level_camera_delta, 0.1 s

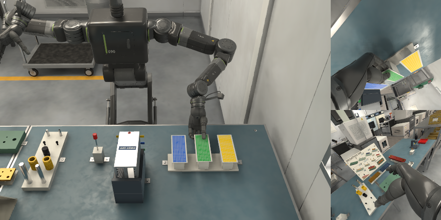R -627 623 1109, 37 62 -69, -89 2 -46, 96, tips 15 -12 123, 21 106 124, 4 106 125, -13 107 122, -28 104 102. L 150 894 902, 1 0 -100, 0 -100 0, 0, tips 15 -42 124, 22 -53 125, 4 -54 126, -13 -56 122, -28 -57 109. Base. Camera 966, 0 64 77, 100 1 0

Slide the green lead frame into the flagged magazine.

R500500500 L498488525500500500500t500486495i498509496m500503499l499500500 B500500500
